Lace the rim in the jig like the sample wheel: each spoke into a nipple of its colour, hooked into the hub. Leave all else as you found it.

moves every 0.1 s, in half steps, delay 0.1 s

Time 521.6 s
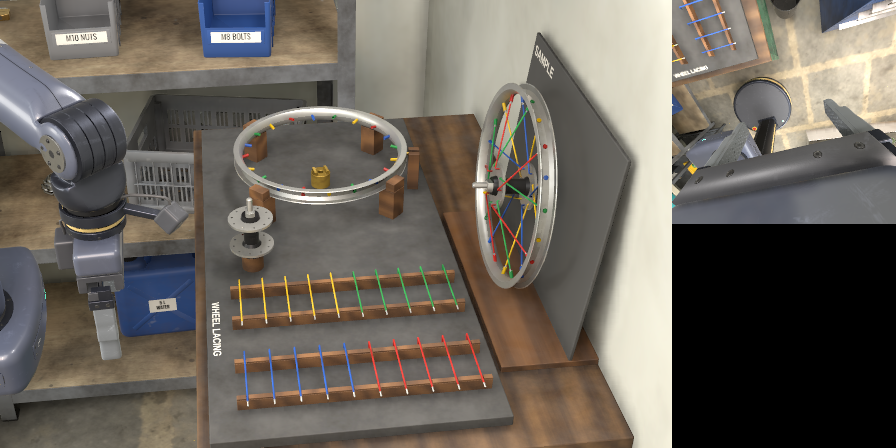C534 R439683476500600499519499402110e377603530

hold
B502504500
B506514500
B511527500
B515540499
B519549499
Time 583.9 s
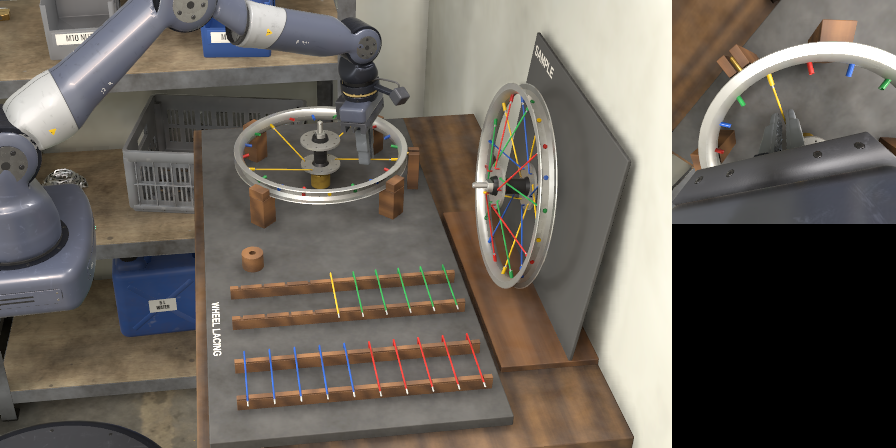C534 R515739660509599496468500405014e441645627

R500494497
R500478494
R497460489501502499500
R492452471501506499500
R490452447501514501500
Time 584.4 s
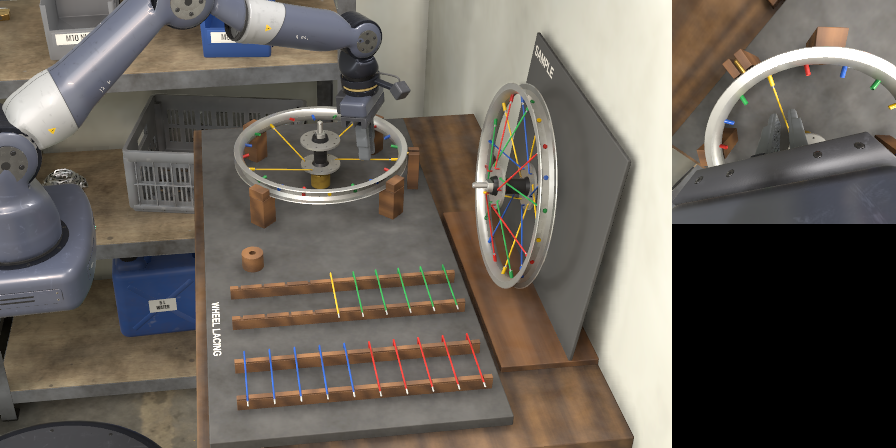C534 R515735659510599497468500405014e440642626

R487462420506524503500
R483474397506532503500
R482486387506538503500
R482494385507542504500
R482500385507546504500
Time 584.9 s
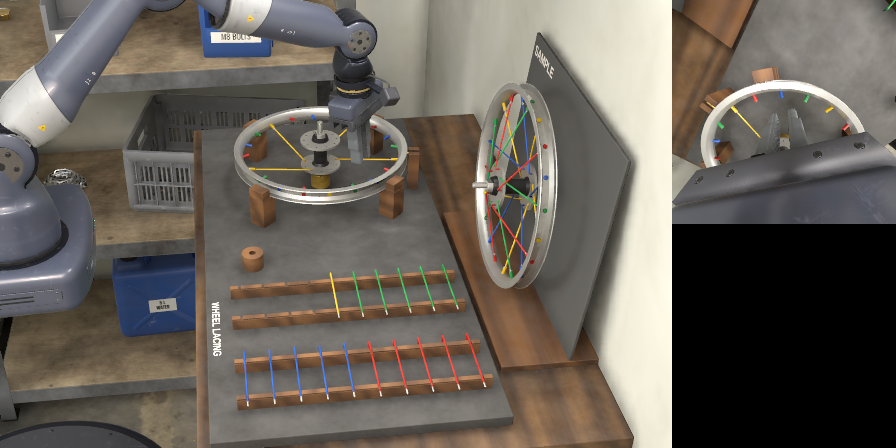C534 R511726634507600499443504418014e434628609

R482504385506548505500
R480508386506546505500
R482510385506546505500
R482512387506546505500
R482516387506544505500
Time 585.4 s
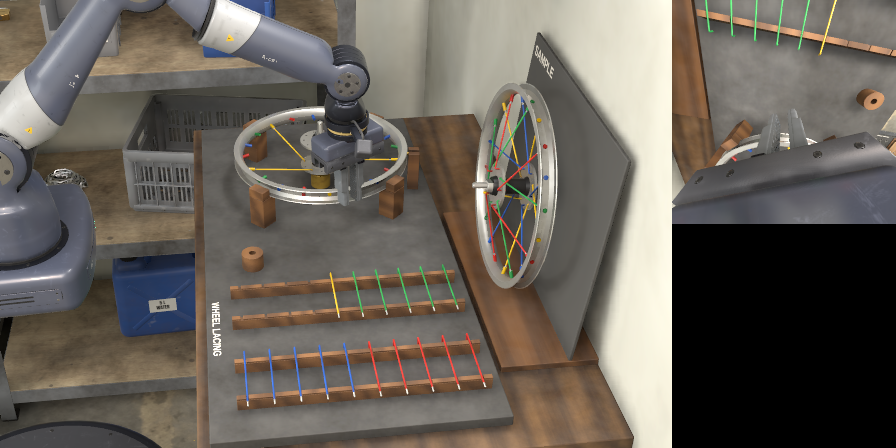C534 R507728606504600503415505447014e432625597

R482520387505540507500
R483526392503536506500
R485534407502528504500
R487542428502520504500
R491546456500512503500
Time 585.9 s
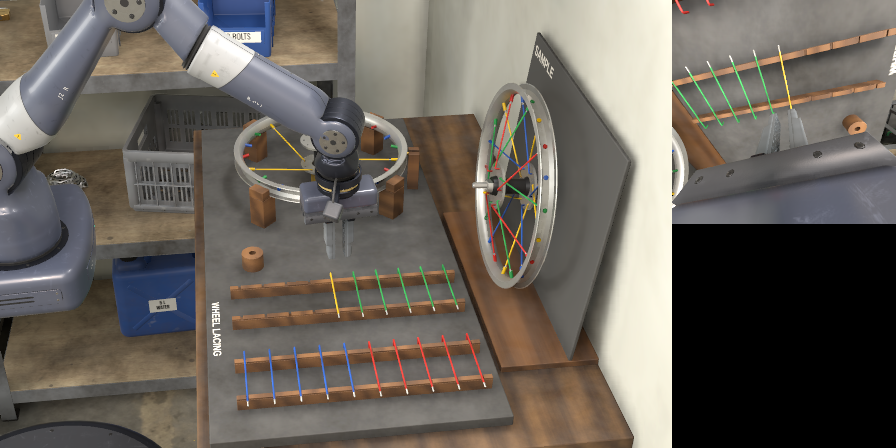C534 R502734577500600507402502481014e434626582

R495540479500506500500
R497524492
hold
hold
hold
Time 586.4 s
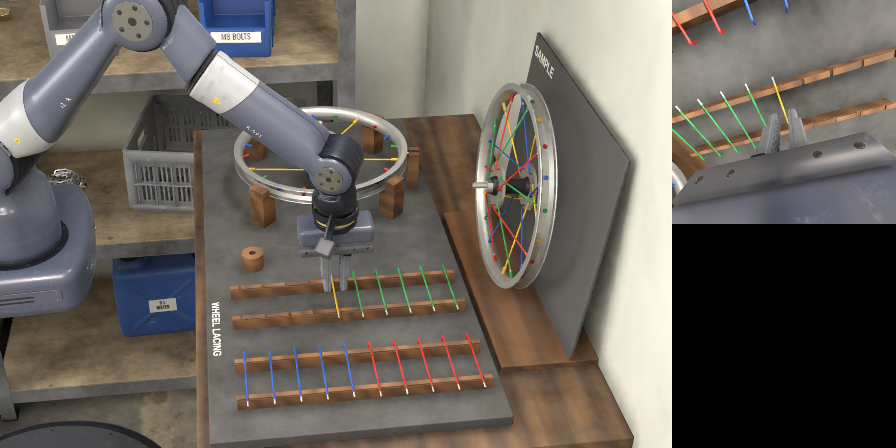C534 R501743570500600508401501487014e437630578

hold
R497512500
R497526500
R499526501
R500518500
R497510500
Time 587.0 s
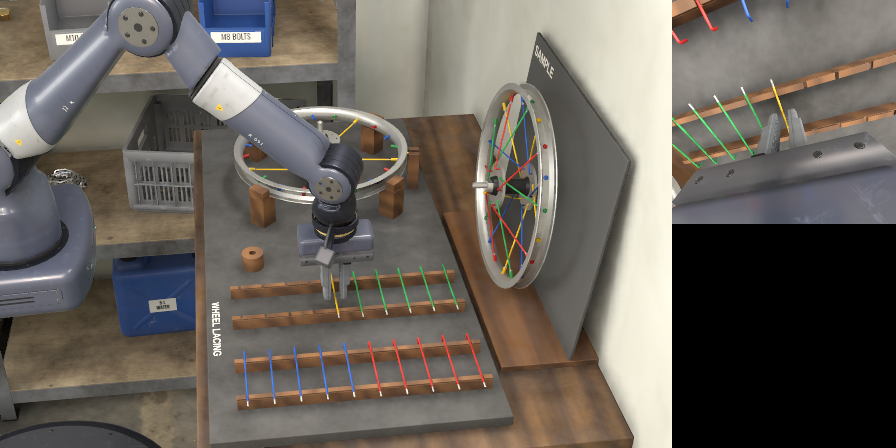C534 R501748570500600508401501487014e439632578

hold
hold
hold
R500498500499500501486
hold
hold
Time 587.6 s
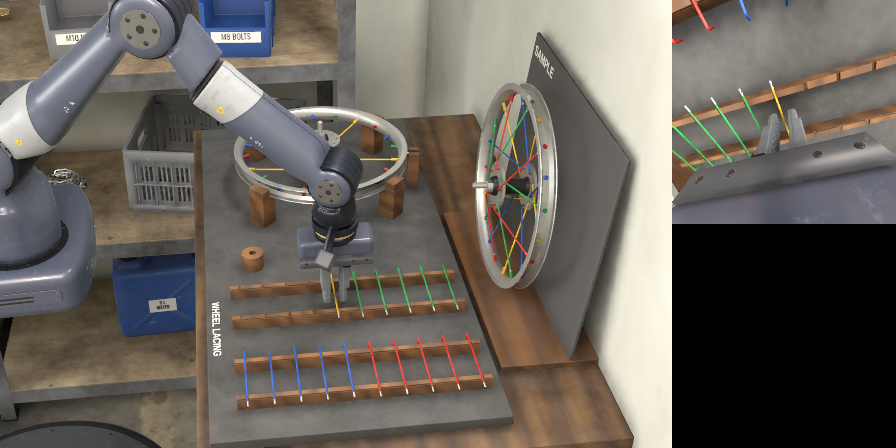C534 R501748570499600507401500487012e439633578

hold
R497496500
R497476500
R499452501
R498430514
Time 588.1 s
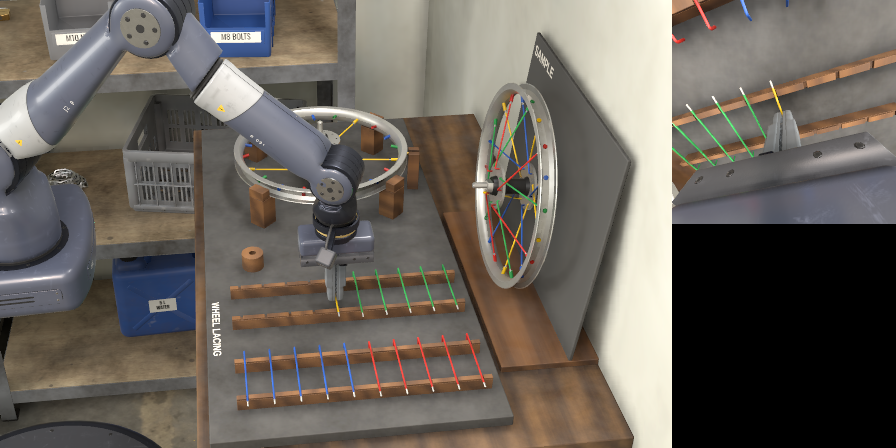C534 R501745570499600507401500487001e437631578

R500418533500502500500
R502426559500504500500
R503438585500504500500
R504456605499504499500
R506470614497506500500
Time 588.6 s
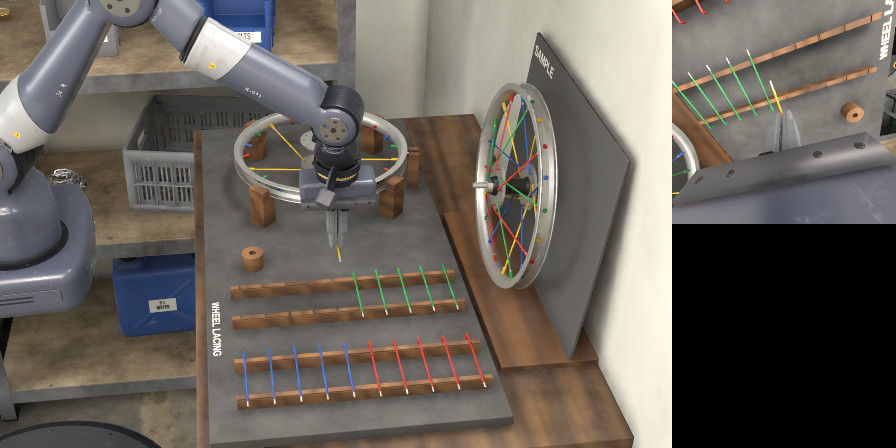C534 R502728583499600507401500489001e431623586

R506480620499508501500
R506488623500508500500
R505494622500508500500
R506500623499506499500
R506508620499506499500
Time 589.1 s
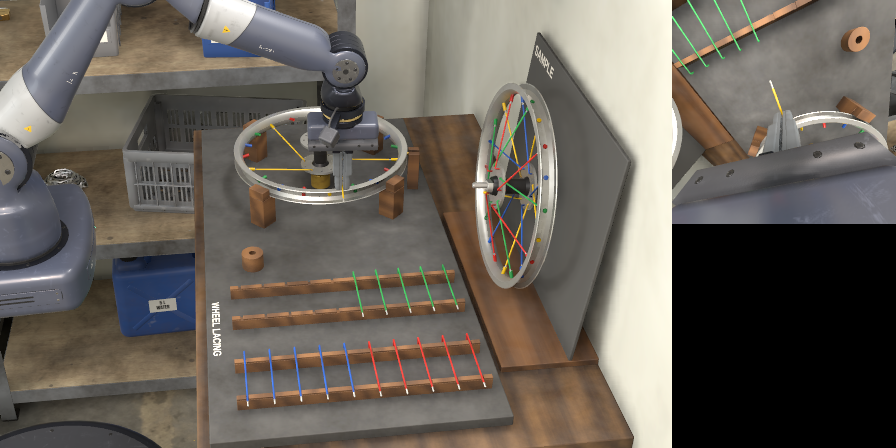C534 R504723616500600505400500496001e430623601

R506518614500506500500
R503530590500504500500
R503542568500504500500
R501544537
R501538517
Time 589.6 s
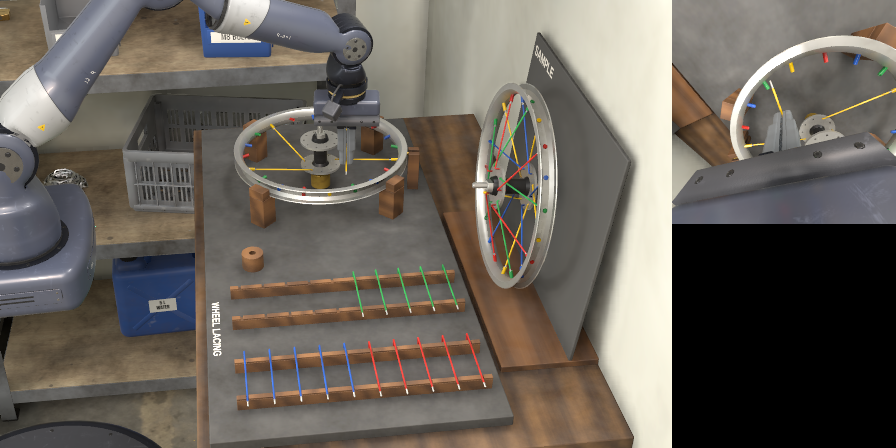C534 R506730643500600503400500500001e435631615

R499520504
hold
hold
hold
hold
R498500496
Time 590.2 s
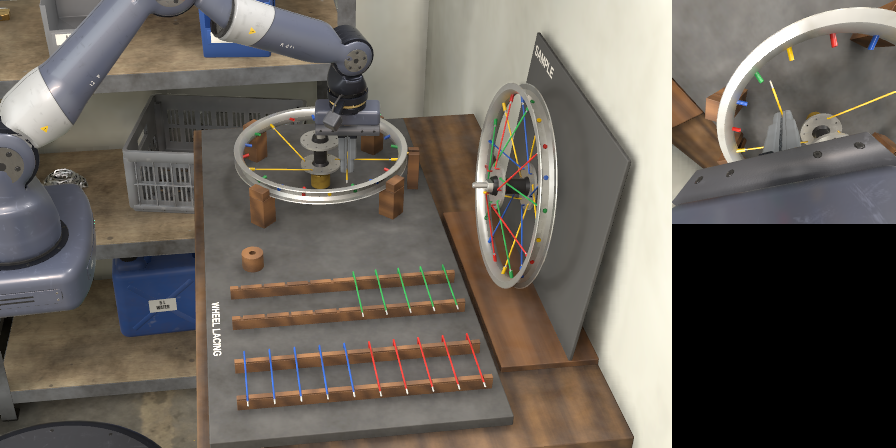C534 R506735646500600504400500501001e437634617

hold
hold
hold
R494498497
R490500496
R489500498
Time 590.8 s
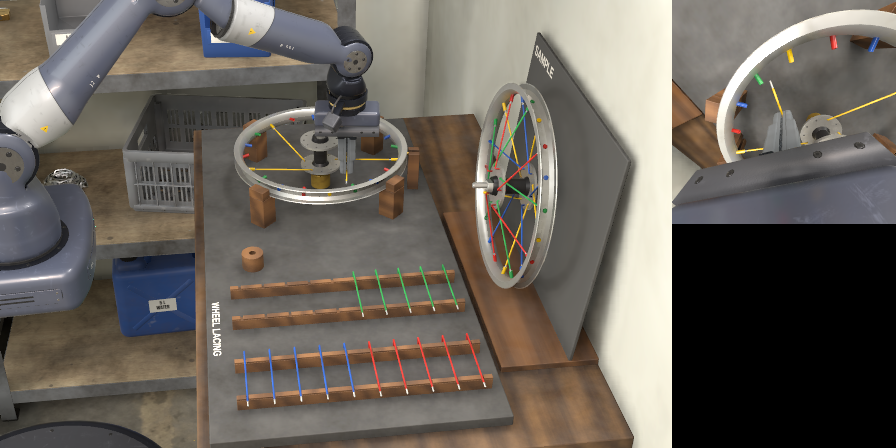C534 R506735646500600504400500501001e437634616

R489502498
R487502496497500500500
R488502495
R490500496
R488500495
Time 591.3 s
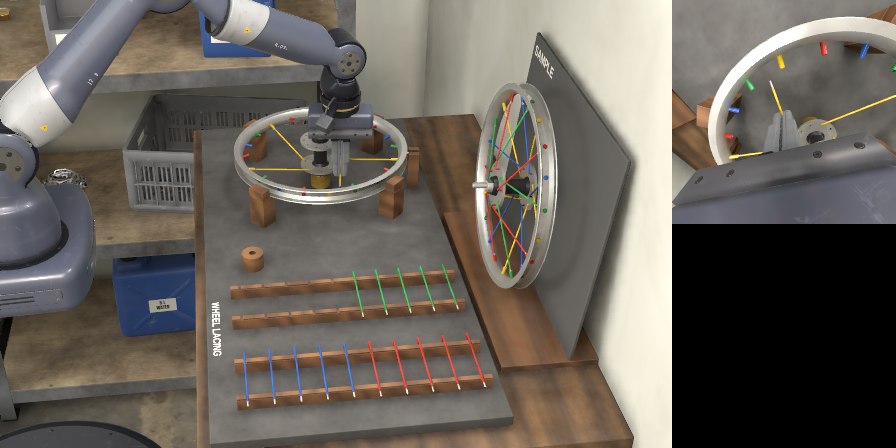C534 R503737645500600502400500501001e436632617

R487502496499500501500
R487502496
R488502495499500501500
R488502495497500500500
R490502493497500500500
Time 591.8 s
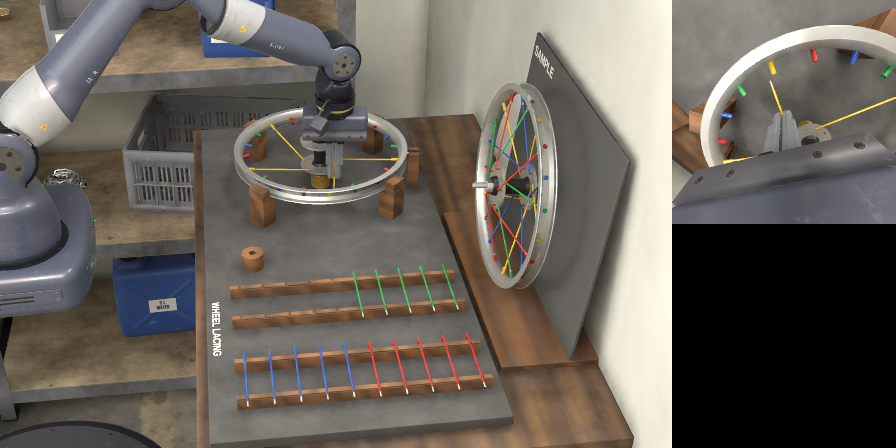C534 R500737644499600501400499501001e435632617

R491502492497500500500
R494500492499500501500
R495498493499500501500
R498498493
R500498492
